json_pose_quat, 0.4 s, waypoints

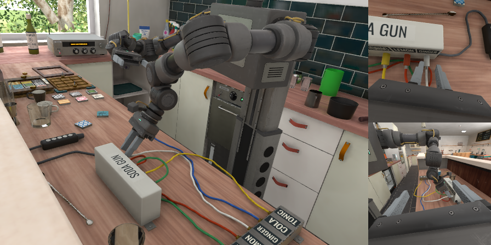R 471 -125 276, -12 99 -7, 97 13 21, 110. L 581 141 67, 59 5 -81, 8 -100 0, 29. Camera 775 854 526, -44 -79 -43, -89 45 9
{"right": {"position": [0.471, -0.125, 0.276], "rotation": [0.460, -0.427, -0.594, -0.504], "gripper": 0.110}, "left": {"position": [0.581, 0.141, 0.067], "rotation": [0.012, -0.950, -0.037, -0.309], "gripper": 0.029}}

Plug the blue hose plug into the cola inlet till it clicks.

{"left": {"position": [0.540, 0.094, 0.098], "rotation": [-0.039, -0.944, 0.122, -0.303], "gripper": 0.037}}
